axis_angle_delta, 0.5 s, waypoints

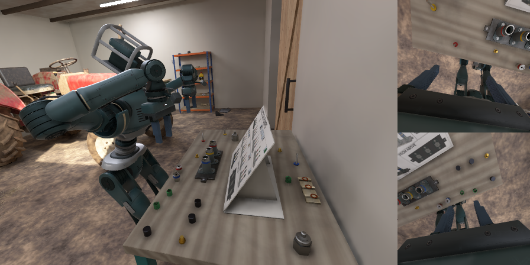R 360 -326 267, 0 1 -100, -20 -98 -1, 46. L 303 180 235, 0 0 -100, 0 -100 0, 110. Base. Camera 639 -868 495, -26 90 -35, 96 25 -9

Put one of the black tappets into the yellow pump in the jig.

right position: -2.8 -14.2 -13.2; rotation: -0.07 -0.02 -1.00 9.8
left position: 0.0 0.0 0.0
base: 0.0 0.0 0.0
